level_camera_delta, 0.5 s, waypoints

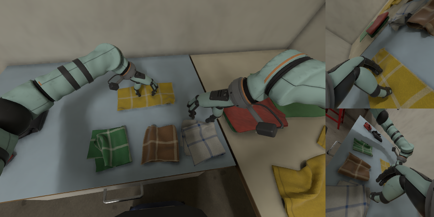R 117 323 199, -1 100 1, -91 -2 40, 29, tips 12 19 104, 18 61 105, 3 60 106. L -59 427 376, 2 100 1, -99 2 -17, 45, tips 13 -10 104, 17 -66 105, 3 -69 105. Base. Head -5 38. Camera 567, 2 82 58, 100 -2 0

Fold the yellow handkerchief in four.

R500500501500500500499t500501500i500500500m500500500 L500504500500500499476t501486499i500509499m500508499 B500500500
